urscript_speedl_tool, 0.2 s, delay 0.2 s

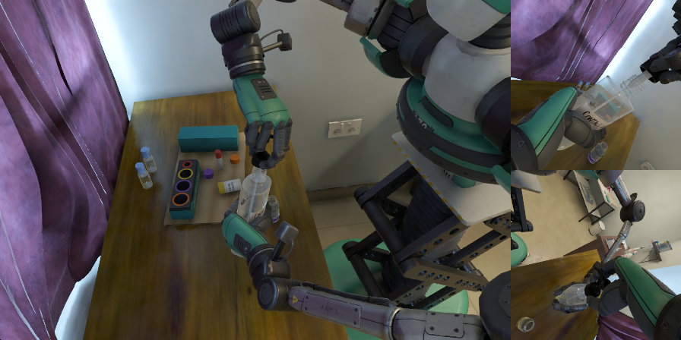R -13 423 446, -22 95 -22, 62 -4 -78, 23, tips 14 25 124, 24 63 125, 5 63 125, -10 43 56, -22 42 51. L -38 562 456, 24 30 92, 95 13 -29, 11, tips 16 -23 123, 29 -54 126, 6 -43 124, -12 -48 122, -27 -63 109. Base. Camera 1508, -4 72 70, 100 6 0

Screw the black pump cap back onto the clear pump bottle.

speedl(in_tool([0.009, -0.007, 0.019, 0.02, -0.04, -0.01]), a=5) # right
rq_move(235) # right
set_thumb([0.000, 0.000, 0.000]) # right
set_index([0.000, 0.000, 0.000]) # right
set_middle([0.000, 0.000, 0.000]) # right
set_ring([0.000, 0.000, 0.000]) # right
set_little([0.000, 0.000, 0.000]) # right
speedl(in_tool([0.000, 0.000, 0.000, 0.00, 0.00, 0.00]), a=5) # left
rq_move(255) # left
set_thumb([0.000, 0.000, 0.000]) # left
set_index([0.000, 0.000, 0.000]) # left
set_middle([0.000, 0.000, 0.000]) # left
set_ring([0.000, 0.000, 0.000]) # left
set_little([0.000, 0.000, 0.000]) # left
set_base([0.000, 0.000, 0.00])
